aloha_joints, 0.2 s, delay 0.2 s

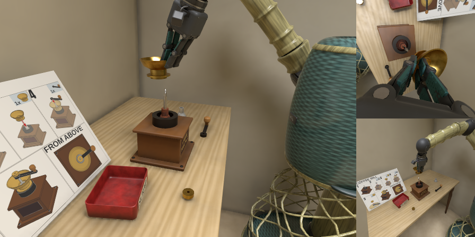R joints 138 8 72 98 -67 -87 -158, 637 149 300, 36 -22 -90, 77 -47 43, 9. Torso joints 458. Camera 558 778 388, 8 -92 -39, -99 -10 3
[2.408, 0.136, 1.263, 1.716, -1.169, -1.514, -2.751, 0.08, 0.458]

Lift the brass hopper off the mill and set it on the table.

[2.335, 0.192, 1.151, 1.738, -1.245, -1.469, -2.663, 0.00, 0.459]
